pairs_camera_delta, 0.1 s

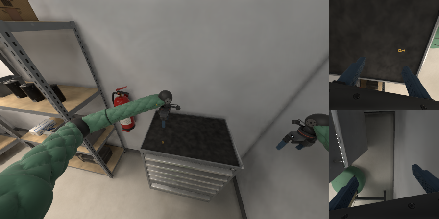R 739 227 653, 0 79 62, 100 0 0, 110. L 5 90 800, 0 78 62, -27 60 -75, 76. Base. Head 0 38. Camera 1686, 0 -78 -62

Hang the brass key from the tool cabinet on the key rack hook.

R: position x=+0 y=+0 z=+0 rotation rx=+0.1 ry=+0.1 rz=+0.0 | L: position x=-4 y=+22 z=+2 rotation rx=-0.1 ry=-13.8 rz=-10.9 grip=-6 | base forward=+0 left=+0 turn_left=+0.0 | head pan=-0.1 tilt=+0.0
